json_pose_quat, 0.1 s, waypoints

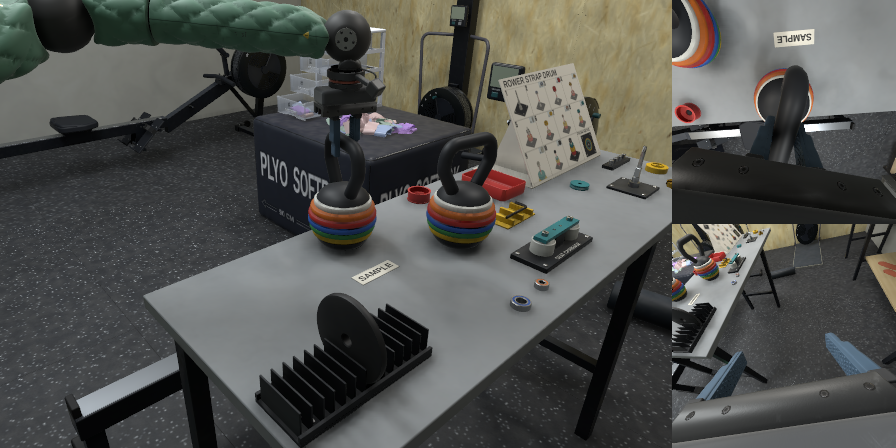R 469 -738 214, 81 20 -56, 23 -97 -1, 110. L 952 55 207, 0 0 -100, -95 31 0, 27. Camera 302 -635 525, 60 66 -45, 74 -67 1
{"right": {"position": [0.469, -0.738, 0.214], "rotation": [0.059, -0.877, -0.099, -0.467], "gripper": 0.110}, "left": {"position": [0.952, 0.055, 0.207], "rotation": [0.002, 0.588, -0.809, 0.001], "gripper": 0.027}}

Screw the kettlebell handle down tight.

{"right": {"rotation": [0.056, -0.877, -0.094, -0.467]}, "left": {"position": [0.953, 0.056, 0.208], "rotation": [0.002, 0.327, -0.945, 0.005], "gripper": 0.000}}
